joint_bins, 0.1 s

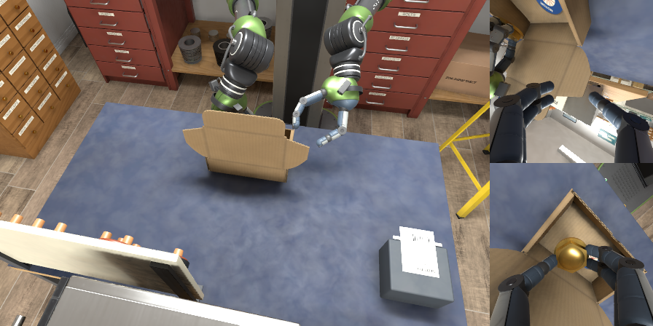R joints -20 13 80 -34 -73 -118, 570 -99 103, -2 1 -100, -79 61 2, 38, tips 0 -28 144, 12 28 146, -12 28 146. L joints -17 -11 101 -42 -44 -43, 579 94 175, 78 -45 -43, 35 89 -29, 52, tips 0 35 145, 12 -34 146, -12 -34 146. Torso joints 782. Base. Camera 1080 101 764, -53 -18 -83, -27 96 -4

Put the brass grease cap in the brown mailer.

128 128 125 128 131 128 48 128 128 128 128 128 128 128 128 128 128 128 128 128 128 128 106 128 128 128 128 128 128 128 128 128 128 128 128 128
